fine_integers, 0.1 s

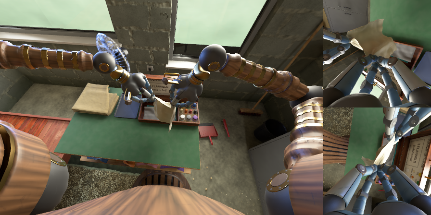R 465 -39 1190, 2 34 -94, 82 -54 -17, 1, tips 0 -10 179, 8 1 179, 0 11 180, -12 1 179. L 506 87 1164, 5 -59 -81, -74 52 -43, 0, tips 0 11 181, 13 3 182, -1 -7 182, -14 -2 182. Camera 104 4 1709, 53 4 -85, 7 -100 0
46474,-3852,119018,-25146,-13096,-2587,71,0,-960,17904,828,64,17896,-23,1072,18017,-1228,78,17917,50602,8667,116428,11604,-25529,8646,0,0,1143,18097,1309,348,18165,-76,-681,18246,-1387,-222,18160

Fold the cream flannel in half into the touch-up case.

45223,-4394,118486,-24249,-14239,-2960,0,0,1509,16194,-2658,6,15182,30,-2702,15173,2282,40,15289,49494,8675,117637,11421,-26018,7812,0,0,-1760,16175,-2836,20,15080,-49,3508,15290,2803,-28,15124
